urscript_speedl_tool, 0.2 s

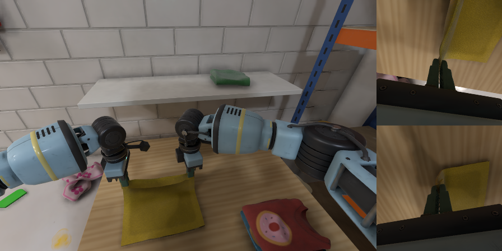R 6 467 387, 0 100 1, 28 1 -96, 4. L -213 471 353, 0 100 0, 15 1 -99, 4. Base. Head -9 34. Camera 1408, 0 57 83, 100 0 0

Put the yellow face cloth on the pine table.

speedl(in_tool([-0.003, 0.026, 0.006, 0.00, 0.00, 0.00]), a=5) # right
rq_move(253) # right
speedl(in_tool([0.000, 0.024, 0.000, 0.00, 0.00, 0.00]), a=5) # left
rq_move(245) # left
set_base([0.000, 0.000, 0.00])
set_head([0.00, 0.00])
